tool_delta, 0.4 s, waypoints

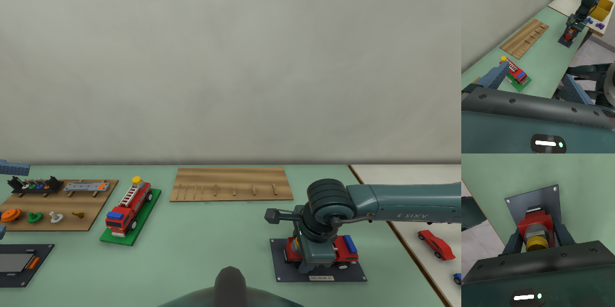R 167 474 193, 0 100 1, 0 -1 100, 57. L -335 231 175, 73 57 38, 43 6 -90, 110. Base. Head 0 40. Camera 510, 0 64 77, 100 0 0

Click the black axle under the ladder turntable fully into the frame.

R500500515500500500489 L500500500 B500500500 E501500
